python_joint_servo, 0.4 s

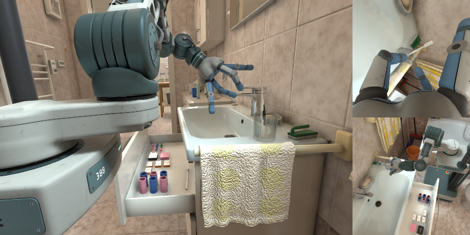R joints -14 -68 42 85 72 39 97, 534 360 931, 70 -30 -65, 11 -85 51, 35, tips 0 -27 157, 124 0 138, 0 27 157, -124 0 138. Torso joints 535. Camera 300 -293 995, 2 97 -22, 100 -3 -5
arm.servo_j([-0.240, -1.185, 0.738, 1.485, 1.251, 0.686, 1.698])
arm.gripper.move(0.035)
arm.move_thumb(0.000, -0.027, 0.157)
arm.move_index(0.124, 0.000, 0.138)
arm.move_middle(0.000, 0.027, 0.157)
arm.move_ring(-0.124, 0.000, 0.138)
torso.move(0.535)

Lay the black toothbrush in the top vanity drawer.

arm.servo_j([-0.247, -1.106, 0.771, 1.433, 1.252, 0.664, 1.674])
arm.move_thumb(0.000, -0.027, 0.158)
arm.move_index(0.124, 0.000, 0.139)
arm.move_middle(0.000, 0.028, 0.157)
arm.move_ring(-0.124, 0.000, 0.139)
